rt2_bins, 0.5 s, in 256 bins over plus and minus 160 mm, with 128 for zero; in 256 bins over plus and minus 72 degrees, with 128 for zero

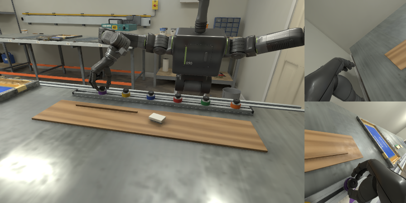R 473 -433 47, 0 0 -100, 61 -80 0, 31, tips 15 24 124, 24 69 125, 6 70 126, -10 41 65, -21 38 58. L 503 382 333, 0 0 -100, -100 0 0, 96, tips 15 12 123, 21 -106 124, 4 -106 125, -13 -107 122, -28 -104 102. Base. Camera 1186 -51 337, -89 -17 -42, -20 98 2

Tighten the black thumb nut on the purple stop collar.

0 127 128 128 128 128 216 174 128 128 128 128 128 128 128 128 128 128 128 129 128 129 128 128 128 128 128 128 128 0 128 128 128 128 128 128 128 128 128 128 128 128 128 128 128 128 128 128
